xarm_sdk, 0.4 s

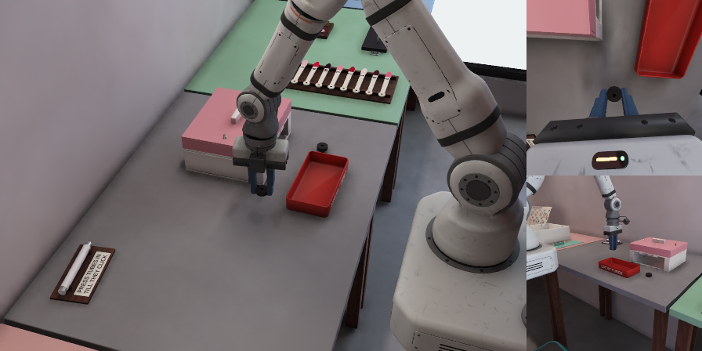R 502 -96 76, -1 0 -100, -99 -15 1, 25. Base. Camera 119 924 992, 27 -73 -63, -94 -33 -2
arm.set_servo_cartesian([501.7, -96.0, 75.6, 179.7, -0.1, -81.3])
arm.set_gripper_position(193)
base.move(0.0, 0.0, 0.0)

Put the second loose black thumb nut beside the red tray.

arm.set_servo_cartesian([469.5, -68.7, 24.5, 179.7, -0.1, -83.0])
arm.set_gripper_position(0)
